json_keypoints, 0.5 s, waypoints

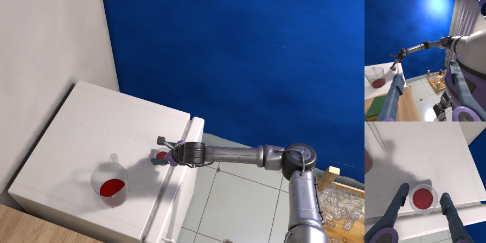R 536 -571 61, 61 -20 -77, -31 -95 0, 71. L 430 51 352, -44 -90 -7, -87 40 29, 100. Camera 299 10 1271, 15 -51 -84, -94 -33 3
{"right": {"points": [462.8, -547.4, 153.1, 550.0, -528.1, 60.9, 521.4, -614.9, 60.9]}, "left": {"points": [482.0, 159.2, 360.1, 377.6, 75.4, 369.3, 481.9, 27.6, 334.2]}}

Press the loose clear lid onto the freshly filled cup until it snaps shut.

{"right": {"points": [459.8, -546.3, 161.9, 549.2, -520.3, 69.6, 516.2, -620.5, 69.7]}, "left": {"points": [482.2, 159.0, 359.9, 377.8, 75.2, 369.1, 482.1, 27.4, 334.0]}}
